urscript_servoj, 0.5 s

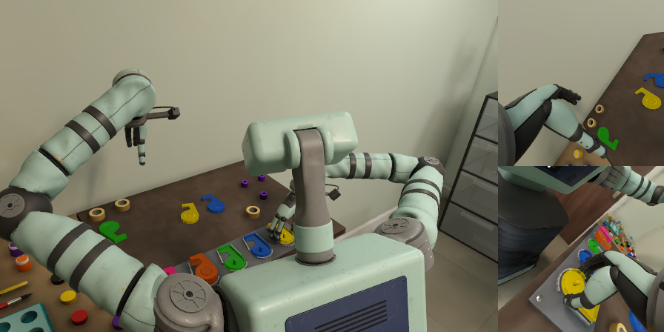R joints 90 81 -58 128 140 -72 -22, 423 -133 26, 0 0 -100, -24 97 0, 44, tips 13 12 105, 18 69 105, 3 68 105. L joints 122 75 -55 103 126 -120 96, 577 203 253, 0 0 -100, -100 0 0, 81, tips 13 10 103, 18 -89 104, 3 -90 105. Torso joints 77. Base. Camera -262 341 689, 78 -40 -49, -43 -90 6
servoj([1.5675, 1.4182, -1.0147, 2.2292, 2.4442, -1.2592, -0.3806]) # right
rq_move(116) # right
set_thumb([0.013, 0.012, 0.105]) # right
set_index([0.018, 0.069, 0.105]) # right
set_middle([0.003, 0.068, 0.105]) # right
servoj([2.1343, 1.3135, -0.9680, 1.7898, 2.1958, -2.1002, 1.6730]) # left
rq_move(0) # left
set_thumb([0.013, 0.010, 0.103]) # left
set_index([0.018, -0.089, 0.104]) # left
set_middle([0.003, -0.090, 0.105]) # left
set_torso([0.077])
set_base([0.000, 0.000, 0.0000])

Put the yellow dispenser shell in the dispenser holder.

servoj([1.5478, 1.4117, -1.0207, 2.2296, 2.4191, -1.2452, -0.3901]) # right
rq_move(105) # right
set_thumb([0.013, 0.010, 0.105]) # right
set_index([0.018, 0.071, 0.106]) # right
set_middle([0.003, 0.070, 0.105]) # right
servoj([2.1339, 1.3124, -0.9681, 1.7882, 2.1949, -2.1000, 1.6720]) # left
